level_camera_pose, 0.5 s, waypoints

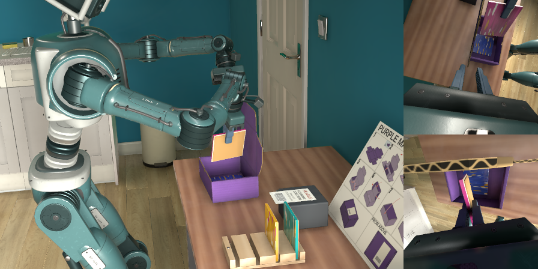R 52 578 1657, -10 93 36, 33 37 -87, 9. L 82 524 1878, 12 86 -49, -98 3 -20, 26. Base. Camera 1520, -2 32 95, 100 5 0
R513644664490593536533537413009 L521631720512586451402503480026 B500500500

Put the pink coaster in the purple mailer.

R513645674492591540517541410000 L520631720
